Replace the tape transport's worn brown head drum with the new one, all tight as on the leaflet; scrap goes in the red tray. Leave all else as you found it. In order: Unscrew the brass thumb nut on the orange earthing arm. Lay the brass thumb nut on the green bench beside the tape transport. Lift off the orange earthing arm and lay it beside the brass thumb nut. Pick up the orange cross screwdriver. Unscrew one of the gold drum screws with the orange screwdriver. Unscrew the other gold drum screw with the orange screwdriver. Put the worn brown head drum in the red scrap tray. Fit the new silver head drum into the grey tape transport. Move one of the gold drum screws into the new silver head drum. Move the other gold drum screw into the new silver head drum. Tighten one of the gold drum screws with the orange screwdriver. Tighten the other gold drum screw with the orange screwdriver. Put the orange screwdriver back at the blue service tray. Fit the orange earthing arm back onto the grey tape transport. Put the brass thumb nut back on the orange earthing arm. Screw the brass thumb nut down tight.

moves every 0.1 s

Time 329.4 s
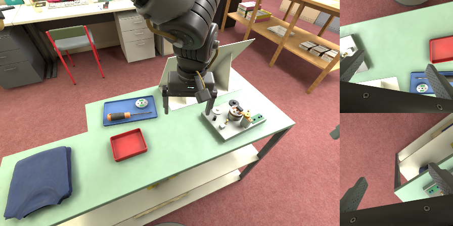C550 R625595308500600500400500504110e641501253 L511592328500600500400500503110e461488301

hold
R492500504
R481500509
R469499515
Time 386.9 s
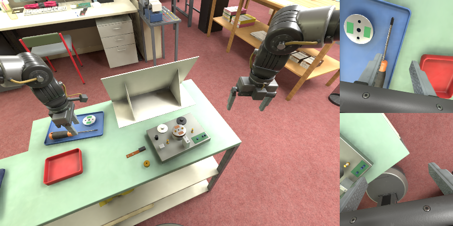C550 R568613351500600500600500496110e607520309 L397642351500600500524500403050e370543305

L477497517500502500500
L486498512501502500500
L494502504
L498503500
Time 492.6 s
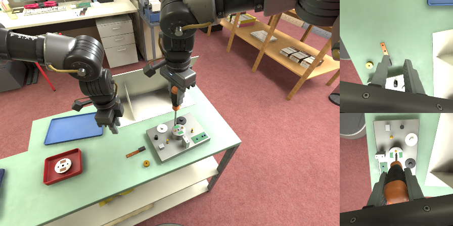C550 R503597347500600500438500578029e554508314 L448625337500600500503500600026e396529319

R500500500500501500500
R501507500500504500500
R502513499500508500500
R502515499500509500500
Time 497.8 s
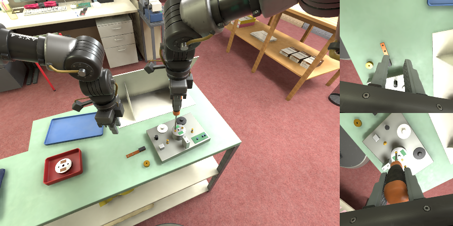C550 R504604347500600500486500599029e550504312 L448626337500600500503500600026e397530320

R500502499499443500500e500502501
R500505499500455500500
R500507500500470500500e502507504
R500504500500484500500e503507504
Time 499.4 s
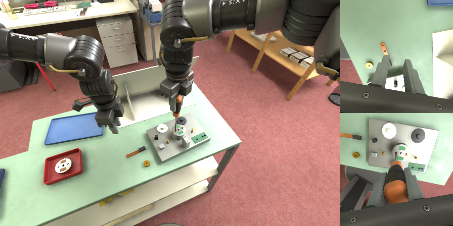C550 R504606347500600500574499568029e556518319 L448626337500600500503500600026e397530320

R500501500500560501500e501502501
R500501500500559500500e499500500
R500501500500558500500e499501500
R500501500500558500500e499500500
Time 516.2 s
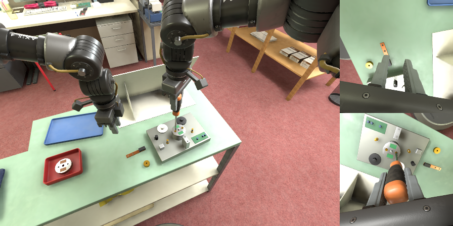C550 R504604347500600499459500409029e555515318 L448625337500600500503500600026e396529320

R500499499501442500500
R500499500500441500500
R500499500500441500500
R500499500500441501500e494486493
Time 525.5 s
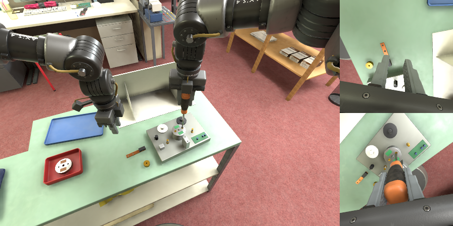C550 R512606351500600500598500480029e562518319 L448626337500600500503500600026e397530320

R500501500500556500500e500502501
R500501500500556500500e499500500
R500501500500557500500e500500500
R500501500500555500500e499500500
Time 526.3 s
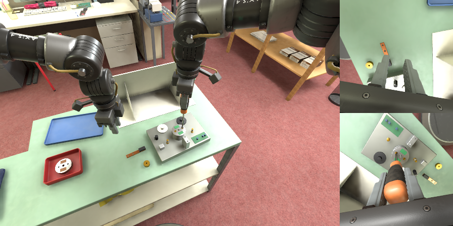C550 R512606351500600500467500406029e562518319 L448625337500600500503500600026e396529320

R500501500500550500500
R500496500500520500500
R501492500500486500500
R500493500500461500500
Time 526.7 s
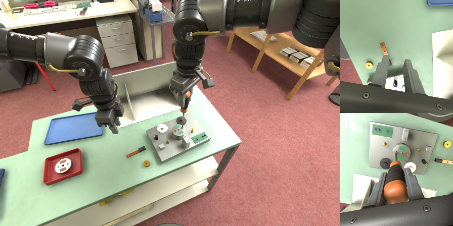C550 R512604351500600500440500420029e562518319 L448625337500600500503500600026e396529319

R500497499500447500500
R500499499500443500500
R500499500500442500500
R501499501500441500500
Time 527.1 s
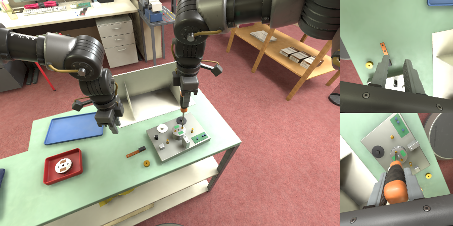C550 R512604351500600500520500402029e561513317 L448625337500600500503500600026e397529319

R501499500500441500500e493485493
R500499500500442500500
R499499500501442500500
R500500500501441500500
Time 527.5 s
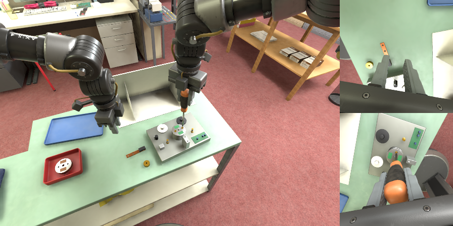C550 R512603351500600500589500454029e557508314 L448625337500600500503500600026e397529320

R501500500500441500500
R500499500500442500500e498496498
R500499500500442500500e500500500
R500500500500442500500e501501501
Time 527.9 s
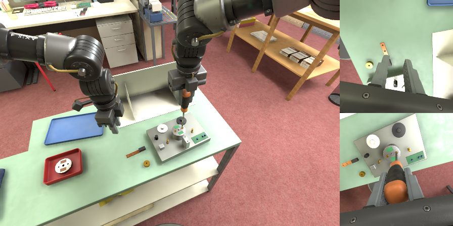C550 R512604351500600500591500542029e556505313 L448625337500600500503500600026e397529320

R500500500500442500500e501501501
R500499500500441500500e499499500
R500499499500441500500e499499499
R500500499500440500500e500501500
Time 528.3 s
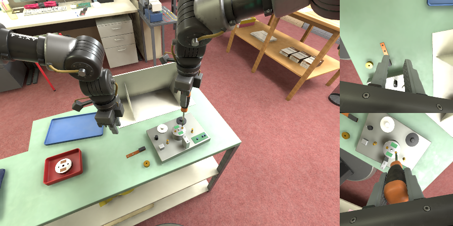C550 R511604351500600500524500597029e556505313 L448626337500600500503500600026e396530320

R500500500500442500500e500500500
R500500500500442500500e499499500
R500502499500444500500e498500500
R500505499500454500500
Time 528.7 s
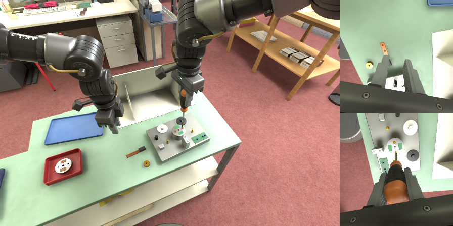C550 R511604351500600500441500580029e556505313 L448625337500600500503500600026e396530320

R500507500500469500500
R500505500500484500500
hold
hold
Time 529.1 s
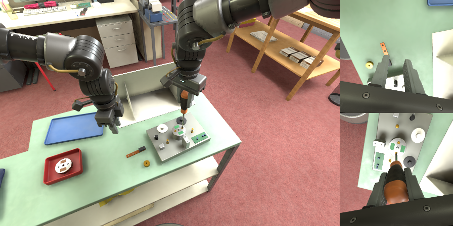C550 R512606351500600500420500559029e554505313 L448625337500600500503500600026e397529320

hold
R500501500500525500500
R500501500500550500500
R500501500500559501500
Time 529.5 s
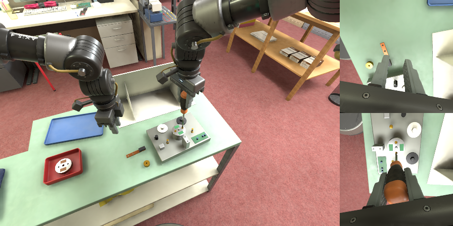C550 R511606351501600500446500584029e556507314 L448625337500600500503500600026e397529320

R501501500500559501500
R500501501500559501500
R500501501500559501500
R500501500500560500500
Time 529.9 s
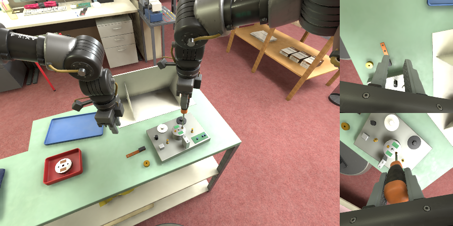C550 R511606351500600500530500595029e559513317 L448625337500600500503500600026e396529320

R500501500500561500500
R501501500500559501500
R501501500500559501500e505507503
R501501500500560500500e502503501
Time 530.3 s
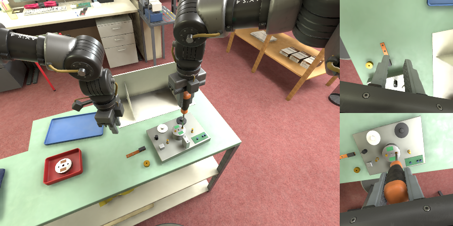C550 R512606351500600500594500534029e562518319 L448625337500600500503500600026e396529320

R500501500500559500500e499500500
R500501500500559500500e500502501
R500501500500558499500e499500500
R500501500500558500500e499500500
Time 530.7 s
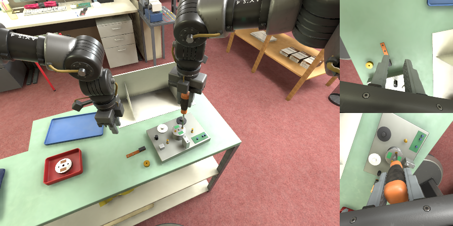C550 R512606351500600500586500448029e562518319 L448625337500600500503500600026e397529320

R500501500500559500500e500500500
R500501500500558500500e499500500
R500501500500558500500e499502501
R500501499500558499500e499500500
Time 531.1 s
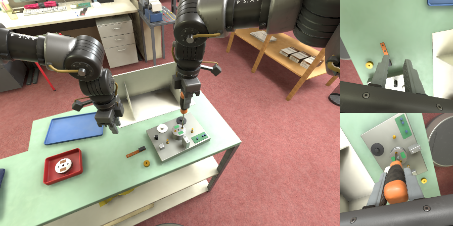C550 R512606351500600500513500401029e562518319 L448625337500600500503500600026e396529320

R500501500500558500500e498501501
R500501500500559500500e500500500
R500501500500552500500
R500496500500522500500
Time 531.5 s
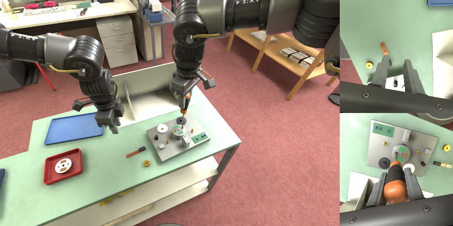C550 R511606351500600500434500425029e562519320 L448625337500600500503500600026e396530320

R500492500500487500500
R501493500500461500500
R501497499500448500500
R500498499500442500500
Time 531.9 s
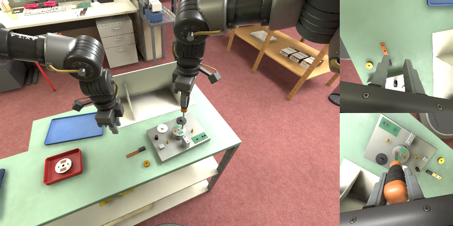C550 R512604351500600500476500403029e561515318 L448625337500600500503500600026e397529320

R500499500500442500500
R500500501500442500500
R500500500500441500500e492486493
R500499500501441500500
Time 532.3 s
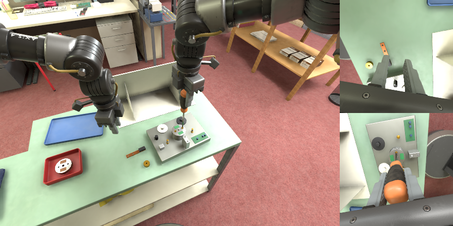C550 R512604351500600499561500421029e559510316 L448625337500600500503500600026e396529319

R500499500501442500500
R500499500500441500500
R500499500500441500500
R500499500500441500500e499498499
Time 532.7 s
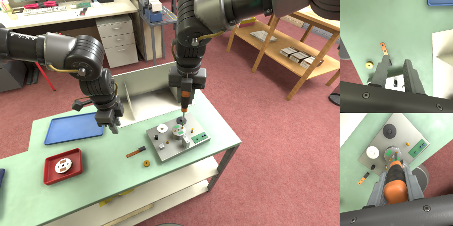C550 R512604351500600500600500498029e556505313 L448625337500600500503500600026e396529319

R500500500500442500500e502501501
R500500500500442500500e500500500
R500500500500441500500e500500500
R499499500500440500500e501501501
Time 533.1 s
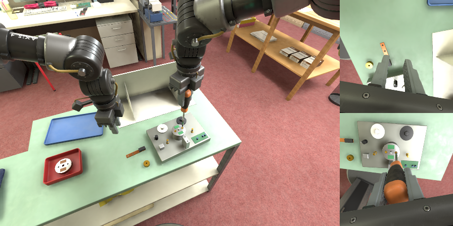C550 R512604351500600500564500577029e556505313 L448625337500600500503500600026e396529319

R500499500500442500500e500499500
R500500499500441500500e500500500
R500500499500440500500e499499499
R500501500500441500500e499501500
